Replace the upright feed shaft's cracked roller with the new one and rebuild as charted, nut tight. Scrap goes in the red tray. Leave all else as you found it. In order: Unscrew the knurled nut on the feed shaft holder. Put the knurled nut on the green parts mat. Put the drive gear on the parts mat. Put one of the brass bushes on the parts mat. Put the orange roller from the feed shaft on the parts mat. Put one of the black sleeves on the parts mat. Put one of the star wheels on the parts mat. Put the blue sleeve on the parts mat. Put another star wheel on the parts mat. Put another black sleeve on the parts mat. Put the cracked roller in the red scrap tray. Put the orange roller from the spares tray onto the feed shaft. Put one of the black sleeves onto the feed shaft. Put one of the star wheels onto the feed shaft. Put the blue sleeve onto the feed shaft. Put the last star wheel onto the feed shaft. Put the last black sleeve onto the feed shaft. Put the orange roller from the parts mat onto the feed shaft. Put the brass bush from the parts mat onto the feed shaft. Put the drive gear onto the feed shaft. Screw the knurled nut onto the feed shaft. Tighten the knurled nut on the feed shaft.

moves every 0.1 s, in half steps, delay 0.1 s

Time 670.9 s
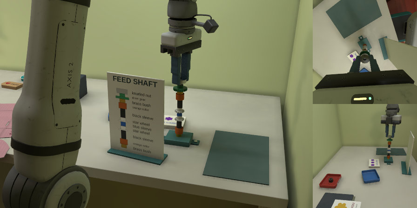C522 R517573479500600500430500429027e469492403

R500498500500614500500
R499498498500614500500
R499498498500612500500
R499498498500612500500
R497498499500614500500
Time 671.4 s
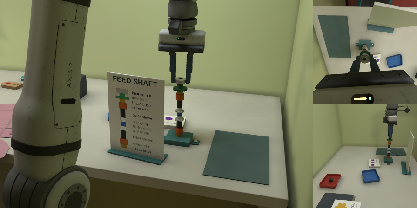C522 R517573479500600500404500526027e469492402

R497498499500614500500
R497500499500614500500
R497500499500614500500
R497500499498614501500
R498498501498612501500
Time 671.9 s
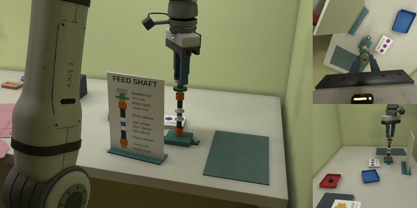C522 R517573479500600501476499597027e469492402

R498498501500612500500
R498498501500614500500
R498498501500614500500
R498498501500614500500
R498498501500614500500
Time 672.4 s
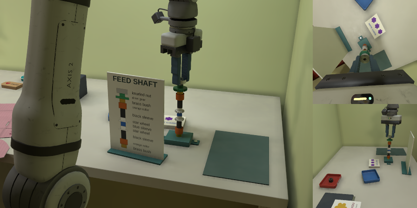C522 R517573478500600500573500569027e469492402

R498498501500614500500
R498498501500604500500
R498498501500566500500
hold
R498498501500504500500
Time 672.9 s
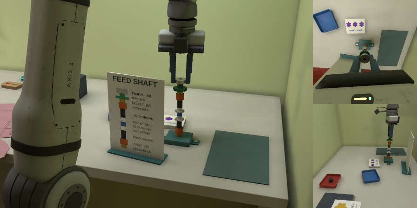C522 R517573478500600500599500484027e469492402

hold
hold
R498498501500498500510
R498498501500498500508
hold
R500500500
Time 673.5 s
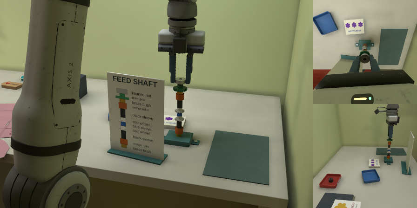C522 R517573479500600500598500483032e469492402

R502500499500492500500
R500500500500454500500
R500500500500412500500
R500500500498390501500
R500500500498386501500
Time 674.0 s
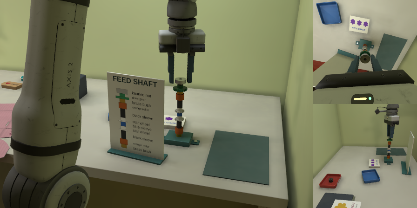C522 R517573479500600500599500516035e469492402

R500500500500386500500
R500500500501388502500
R500500500501388502500
R500500500500386500500
R500498500500386500500
